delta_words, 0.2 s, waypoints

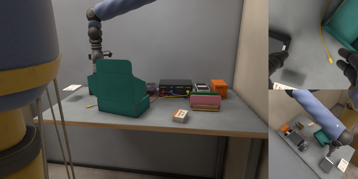R -216 263 1033, 0 100 -1, 12 -1 -99, 115, tips 0 -70 176, 15 68 178, -15 68 178. Base. Camera 400, -1 31 95, 100 5 0

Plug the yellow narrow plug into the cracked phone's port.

R left 49 down 15 near 9 ccw 15 open 1t500500500i500500500m500500500 B500500500
